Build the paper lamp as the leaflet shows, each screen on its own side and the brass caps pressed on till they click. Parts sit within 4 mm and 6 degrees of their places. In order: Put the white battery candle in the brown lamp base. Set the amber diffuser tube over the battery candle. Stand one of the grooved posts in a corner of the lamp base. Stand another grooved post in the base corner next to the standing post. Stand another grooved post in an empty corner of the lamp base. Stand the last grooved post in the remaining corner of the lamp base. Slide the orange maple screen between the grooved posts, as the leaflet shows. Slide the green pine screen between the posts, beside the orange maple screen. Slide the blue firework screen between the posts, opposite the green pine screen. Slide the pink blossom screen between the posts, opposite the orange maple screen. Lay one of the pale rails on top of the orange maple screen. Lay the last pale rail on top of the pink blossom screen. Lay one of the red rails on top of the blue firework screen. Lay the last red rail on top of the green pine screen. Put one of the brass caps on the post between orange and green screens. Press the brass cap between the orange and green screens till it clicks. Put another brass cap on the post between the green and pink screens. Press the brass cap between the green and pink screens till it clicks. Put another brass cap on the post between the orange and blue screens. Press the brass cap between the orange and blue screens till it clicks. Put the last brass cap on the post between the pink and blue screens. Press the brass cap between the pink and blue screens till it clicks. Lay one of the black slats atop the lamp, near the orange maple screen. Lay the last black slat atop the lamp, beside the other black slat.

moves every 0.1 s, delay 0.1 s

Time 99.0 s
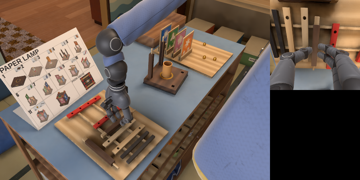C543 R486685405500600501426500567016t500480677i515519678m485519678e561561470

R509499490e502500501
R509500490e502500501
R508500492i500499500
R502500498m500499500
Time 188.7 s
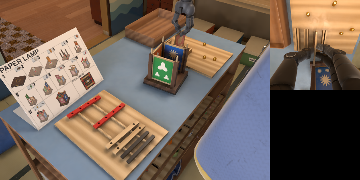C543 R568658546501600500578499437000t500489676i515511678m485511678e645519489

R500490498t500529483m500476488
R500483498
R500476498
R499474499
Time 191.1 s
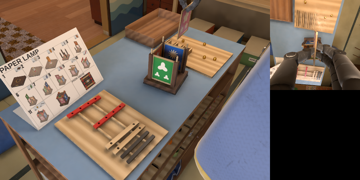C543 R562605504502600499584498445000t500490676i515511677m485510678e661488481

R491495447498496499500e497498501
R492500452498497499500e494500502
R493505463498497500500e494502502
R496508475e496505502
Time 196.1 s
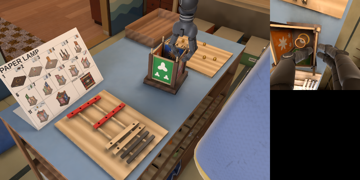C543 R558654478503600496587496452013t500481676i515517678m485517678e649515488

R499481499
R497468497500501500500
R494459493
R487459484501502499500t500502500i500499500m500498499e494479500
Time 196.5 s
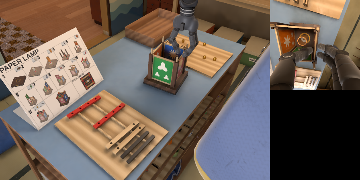C543 R557645478502600496587496451014t500481676i515517678m485517678e651512488

R477467472501503499500t500509497i500494498m500492497e478482502
R469480462501503499500t500502499i500499500m500498499e466488504
R466494457500503500500t500509496i500493497m500492497e462499505
R466503456500503500500t500498502i500500502m500501502e457505505
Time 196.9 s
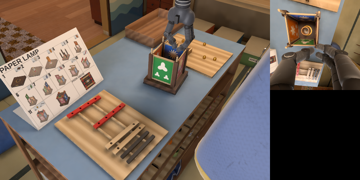C543 R547634466503600498585497448005t500486675i515515677m485513677e642505488

R467509455500503500500t500503500i500498500m500498500e453510504
R467513456500503500500t500508497i500494498m500494498e452513503
R468515457500502501500t500497502i500501501m500502501e451515500
R468518457501502501500t500495502e451517499
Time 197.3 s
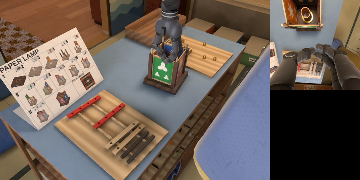C543 R533638448503600498583497444000t500492673i515510676m485509676e621507490

R468520457501503501500t500492503e451522497
R468521458500503501500e452521495
R469523459500503501500
R470523460
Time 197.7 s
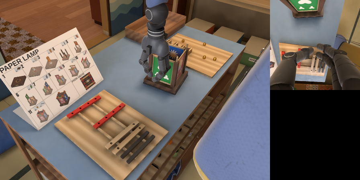C543 R519647431502600499580498441007t500484676i515514678m485514678e598515488

R470525459501502501500
R470525460501503501500
R470526460501503501500e453525483
R471527461500503501500
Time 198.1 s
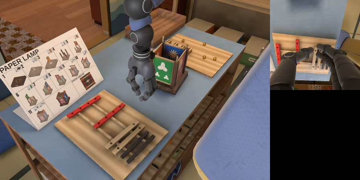C543 R506659414502600501578499438007t500484676i515514678m485514678e576526483

R472529462500502501500
R473529464501502501500
R475528466501503501500
R480525472501503501500
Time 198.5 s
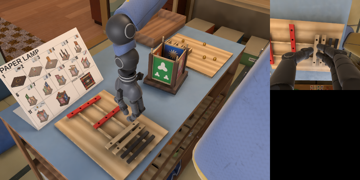C543 R494671399501600501576500435007t500484676i515514678m485514678e557537473

R487521481
R493513489500501501500
R497505495
hold
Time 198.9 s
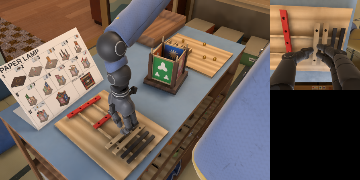C543 R489679392501600502574500433007t500484676i515514678m485514678e548546467

hold
hold
hold
R500507498e501503500
R501515498499500500500
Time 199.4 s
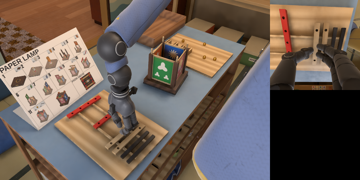C543 R489679392501600502574501433007t500484676i515514678m485514678e548547467

R500517498
R501513498
R501506498
R499501499
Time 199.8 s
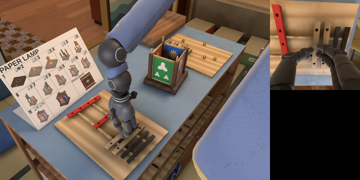C543 R489686392501600500574500433007t500484676i515514678m485514678e548551466

R494501504
R490501508
R488501510
R489499509
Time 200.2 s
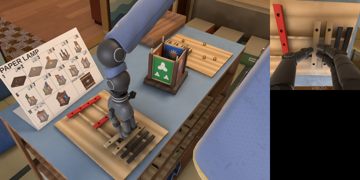C543 R487686393501600500574500433008t500484676i515514678m485514678e548551466

R492493505
R497487501t500496500i500505500m500505500
R500483499t500490500i500510500m500510500
R500484498
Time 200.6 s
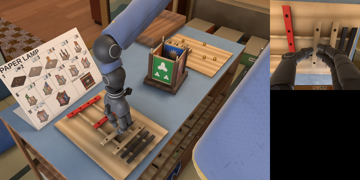C543 R484684396501600500574500433009t500484676i515515678m485515678e548549466

R500490499
R500496499m500503500
hold
hold
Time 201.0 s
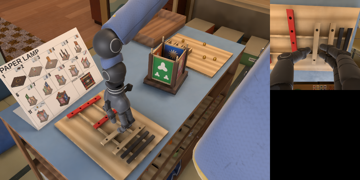C543 R484679396500600501574500433027t500474676i515524678m485524678e549546467

R500507498500501500500
R501514497e500510498
R501517498500501500500e500510498
R500515499
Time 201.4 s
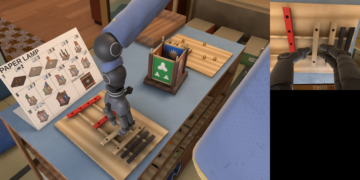C543 R485684396501600500573500432028t500474676i515524678m485525678e548548467

R500514499
R500512498
R500506499
hold
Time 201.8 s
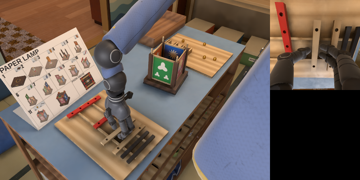C543 R485689396501600500573500432028t500474676i515524678m485525678e548552466

hold
Rt500504500i500495500m500496500
Rt500505500i500494500m500495500
Ri500494500m500495500
Rt500505500i500494500m500495500
